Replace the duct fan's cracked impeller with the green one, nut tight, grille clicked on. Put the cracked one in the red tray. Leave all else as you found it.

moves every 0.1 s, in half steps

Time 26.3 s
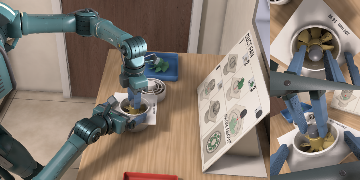C538 R497716505555528579582500443110e418728411 L499717510500600501531501405036e458673571

L503502500500614500500
L503502500500614500500
L503502500502616501500
L502502501502614501500
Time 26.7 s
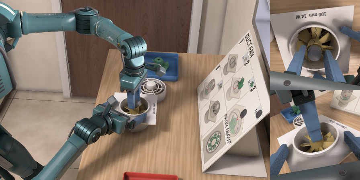C538 R497716505555528579582500443110e418728411 L499717510501600500450501413036e458672572

L503502500500614500500
L503502500500614500500
L503502500502614501500
L502502501502616501500
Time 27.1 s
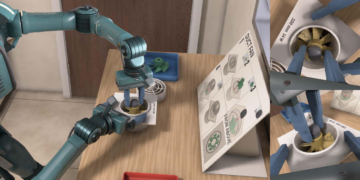C538 R497716505555528579582500443110e418728411 L499717510500600500402501479036e458671572

L503502500500614500500
L502502501500614500500
L502502501502614501500
L503502500502616501500
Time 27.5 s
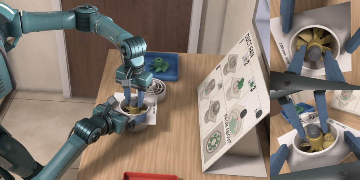C538 R497716505555528579582500443110e418728411 L499717510501600500418500558036e458670572

L503502500502616501500
L503502500500614500500
L503502500499614502500
L502502501502612501500
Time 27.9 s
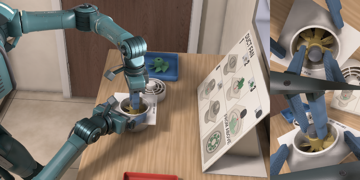C538 R497716505555528579582500443110e418728411 L499717510500600500489500599036e458669572

L502502501502600501500
L503502500500580500500
L503502500500544500500
hold
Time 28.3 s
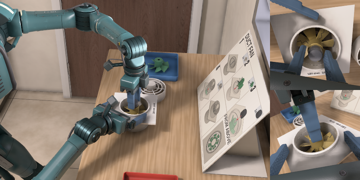C538 R497716505555528579582500443110e418728411 L499717510500600500543500590036e458669572

hold
L503502500500500500464
hold
hold
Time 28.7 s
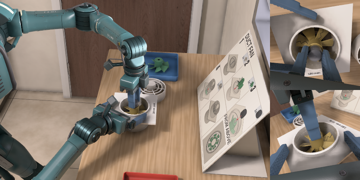C538 R497716505555528579582500443110e418728411 L499717510500600500544500590026e458669572

hold
L503502500499498502500
L503502500499476502500
L501502498499442502500
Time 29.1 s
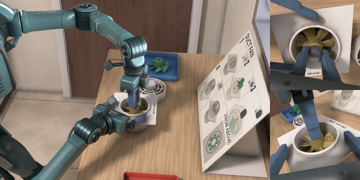C538 R497716505555528579582500443110e418728411 L499717510500600500538500592026e458669572

L501502498499412502500
L501502498499396502500
L503502500497388500500
L503502500498386499500
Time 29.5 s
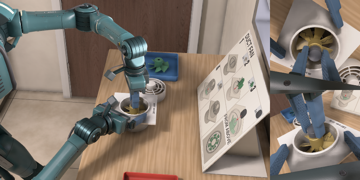C538 R497716505555528579582500443110e418728411 L499717510500600500469500595026e458669572

L503502500498386499500
L503502500498386499500
L503502500498384499500
L503502500498384499500
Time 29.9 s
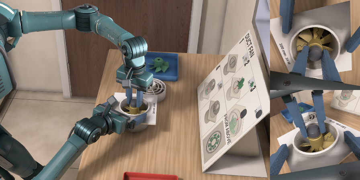C538 R497716505555528579582500443110e418728411 L500717510500600501409499541026e458670572

L502502501498384499500
L502502501498386499500
L502502501498386499500
L502502501498386499500
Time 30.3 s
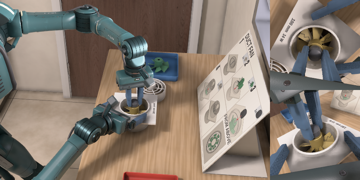C538 R497716505555528579582500443110e418728411 L500717510500600500408500460026e458670572

L502502501500386500500e499510502
L500502500500386500500
L500502500500384500500
L500502500500384500500
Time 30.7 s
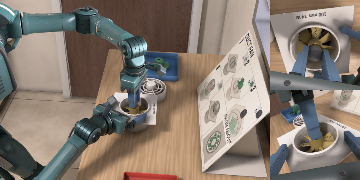C538 R497716505555528579582500443110e418728411 L500717510500600500469500405026e458672572

L500502500500386500500
L500502500500386500500
L500502500500386500500
L500502500499386502500
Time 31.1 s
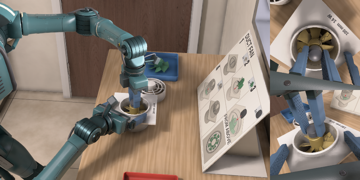C538 R497716505555528579582500443110e418728411 L500717510500600500549500413026e458673572

L500500500499384502500e498512499
L501500498498386499500
L501498498498394499500
L501498498498406499500
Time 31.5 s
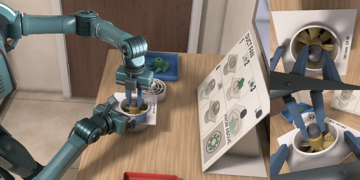C538 R497716505555528579582500443110e418728411 L500717510500600501597500475026e458675571

L501498498498438499500
L501498498498474499500
L501498498498494499500
hold
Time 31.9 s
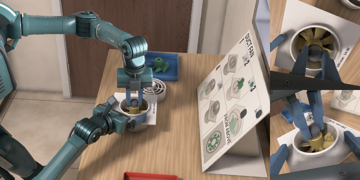C538 R497716505555528579582500443110e418728411 L500717510500600501600500504026e458675571

L502502501500500500500
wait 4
L503502500500500500500
hold
hold
hold
L502502501500500500510
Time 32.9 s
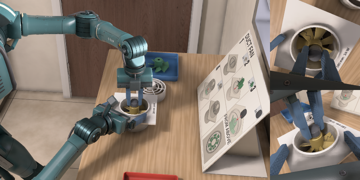C538 R497716505555528579582500443110e418728411 L500717510500600500600500504026e458675571

hold
hold
L503502500
L503502500500514500500
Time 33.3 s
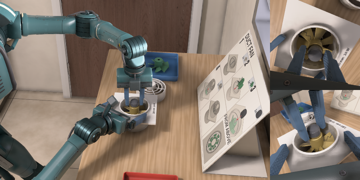C538 R497716505555528579582500443110e418728411 L499717510500600500600500503036e458675571

L503500500500546500500
L503500500500576500500
L503502500500598500500
L503504500500610500500
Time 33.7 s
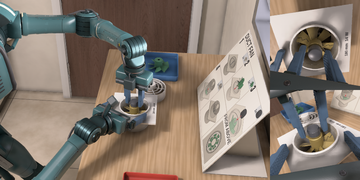C538 R497716505555528579582500443110e418728411 L500717510500600500585500448036e458674571

L502502501500614500500
L502502501502616501500
L501502498502616501500
L502502497500614500500
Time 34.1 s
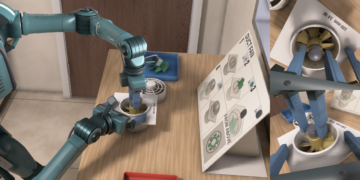C538 R497716505555528579582500443110e418728411 L499717510500600500518500402036e458673572

L503502500500614500500
L503502502500614500500
L502502501502614501500
L503502500502614501500
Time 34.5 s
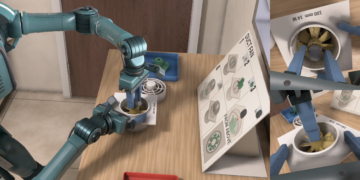C538 R497716505555528579582500443110e418728411 L499717510500600500440500420036e458672572

L503502500500616500500
L503502500500614500500
L502502501500614500500
L503502500500614500500
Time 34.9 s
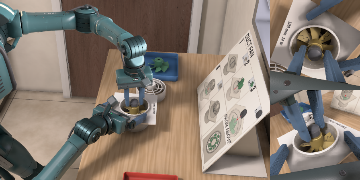C538 R497716505555528579582500443110e418728411 L499717510501600500400501491036e458671572

L503502500502614501500
L502502501502614501500
L502502501502614501500
L502502501500614500500
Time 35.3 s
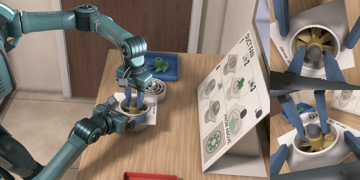C538 R497716505555528579582500443110e418728411 L499717510500600500427500568036e458670572

L503502500500616500500
L503502500502614501500
L503502500502614501500
L503502500500610500500
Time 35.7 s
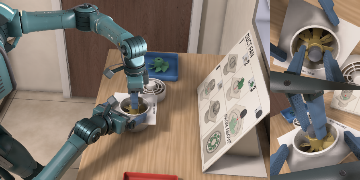C538 R497716505555528579582500443110e418728411 L499717510500600500501500600036e458669572

L503502500500598500500
L502502501502576501500
L502502501502542501500
hold
